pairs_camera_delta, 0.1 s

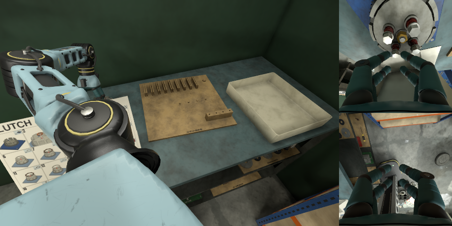R 462 314 207, 0 66 75, 25 73 -64, 15, tips 19 -16 131, 19 15 131, -19 16 131, -19 -16 131. L -345 -38 717, -2 92 40, 100 3 -2, 20, tips 19 18 131, 19 -18 131, -19 -18 131, -19 18 131. Base. Head 58 49. Camera 637, 0 -66 -75

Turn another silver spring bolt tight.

R: position x=+0 y=+0 z=+0 thumb thumb_x=+0 thumb_y=+0 thumb_z=+0 index index_x=+0 index_y=+0 index_z=+0 ring ring_x=+0 ring_y=+0 ring_z=+0 | L: position x=+0 y=+1 z=+1 rotation rx=+0.1 ry=+0.0 rz=-0.1 grip=+1 thumb thumb_x=+0 thumb_y=+0 thumb_z=+0 index index_x=+0 index_y=+1 index_z=+0 middle middle_x=+0 middle_y=+0 middle_z=+0 ring ring_x=+0 ring_y=+0 ring_z=+0 | base forward=+0 left=+0 turn_left=+0.0 | head pan=-0.1 tilt=+0.0
